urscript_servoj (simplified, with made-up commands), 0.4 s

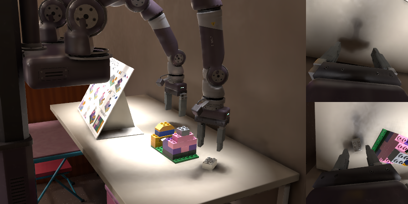R joints 23 49 28 93 2 10 -56, 395 -333 78, 0 1 -100, -52 86 1, 51. L joints -19 61 25 64 0 29 20, 503 39 72, 1 0 -100, -2 100 0, 94. Torso joints 838. Base. Camera -232 -1086 481, 47 84 -27, 88 -48 2
right: servoj([0.4078, 0.8629, 0.4912, 1.6196, 0.0296, 0.1679, -0.9818])
right: rq_move(115)
left: servoj([-0.3254, 1.0604, 0.4394, 1.1235, 0.0012, 0.5096, 0.3488])
left: rq_move(1)
set_torso([0.838])
set_base([0.000, 0.000, 0.0000])

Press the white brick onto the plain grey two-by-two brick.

right: servoj([0.4081, 0.9229, 0.5017, 1.5752, 0.0114, 0.1336, -0.9629])
left: servoj([-0.3256, 1.0613, 0.4390, 1.1227, 0.0005, 0.5108, 0.3496])
set_base([0.000, 0.000, 0.0001])
